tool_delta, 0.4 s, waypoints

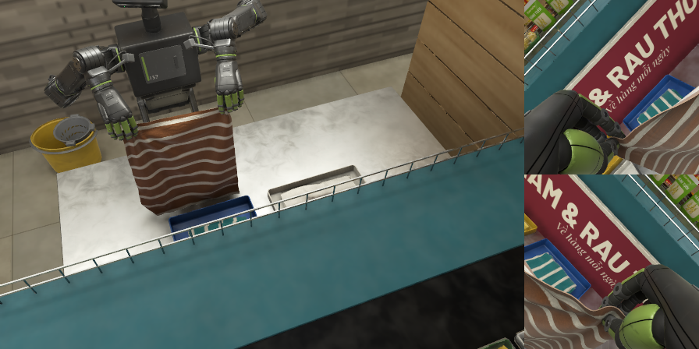R -399 900 909, 5 100 -7, 57 -9 -82, 0, tips 16 49 121, 25 55 125, 4 54 125, -13 50 122, -28 52 109. L -130 897 1003, 0 100 -9, -8 9 99, 0, tips 16 -52 120, 24 -56 126, 3 -49 123, -12 -48 122, -28 -50 110. Base. Camera 2164, -2 77 64, 100 2 0

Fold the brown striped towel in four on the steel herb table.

R525482516494500500500t503522487i495482491m500493496r500500500l500500500 L487528515505500500500t504480488i495520491m501505497r500500500l500500500 B500500500
